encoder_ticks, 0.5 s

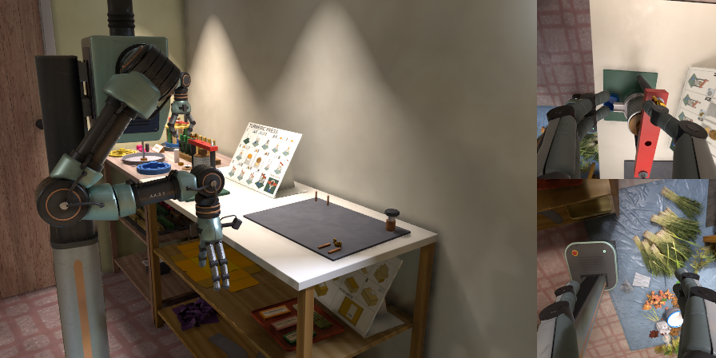R joints -45 6 140 1 -96 93, 184 -262 897, 0 -6 -100, 1 -100 6, 126, tips 0 -75 146, 12 74 147, -12 74 147. L joints 23 70 52 60 -96 155, 382 743 1071, 0 1 -100, 98 18 0, 45, tips 0 31 146, 12 -31 147, -12 -31 147. Torso joints 829. Base. Camera -127 -1260 1426, 41 87 -27, 91 -42 1
1540,2113,3645,2054,960,3111,126,0,-75,146,12,74,147,-12,74,147,2306,2840,2637,2732,958,3807,45,0,31,146,12,-31,147,-12,-31,147,829,0,0,2048

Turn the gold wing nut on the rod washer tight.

1539,2115,3645,2057,961,3114,126,0,-75,146,12,74,147,-12,74,147,2547,2728,2482,2490,934,3722,45,0,31,145,12,-32,147,-12,-31,147,829,0,0,2049
